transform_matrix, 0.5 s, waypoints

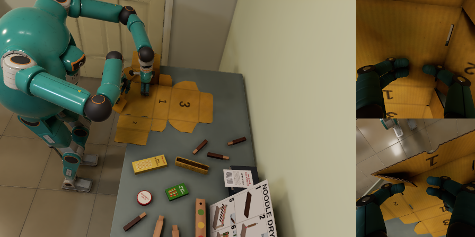R 353 -52 905, 6 4 -100, 36 93 6, 40, tips 0 -29 129, 12 28 131, -12 28 131. L 460 55 852, 0 0 -100, 1 100 0, 24, tips 0 21 129, 12 -20 130, -12 -20 130. Base. Camera 556 -1010 1956, 5 63 -77, 99 3 10
right matrix: -0.929 0.365 0.064 0.353 0.368 0.929 0.041 -0.052 -0.045 0.062 -0.997 0.905; gripper: 0.040; thumb: 0.000 -0.029 0.129; index: 0.012 0.028 0.131; middle: -0.012 0.028 0.131
left matrix: -1.000 0.012 0.005 0.460 0.012 1.000 -0.001 0.055 -0.005 -0.001 -1.000 0.852; gripper: 0.024; thumb: 0.000 0.021 0.129; index: 0.012 -0.020 0.130; middle: -0.012 -0.020 0.130
base: 0.000 0.000 0.000

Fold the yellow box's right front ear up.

right matrix: -0.936 0.345 0.066 0.322 0.349 0.936 0.052 -0.056 -0.044 0.072 -0.996 0.937; gripper: 0.039; middle: -0.012 0.029 0.131
left matrix: -1.000 0.012 -0.002 0.459 0.012 1.000 0.004 0.056 0.002 0.004 -1.000 0.841; gripper: 0.033; thumb: 0.000 0.024 0.132; index: 0.012 -0.026 0.134; middle: -0.012 -0.026 0.133
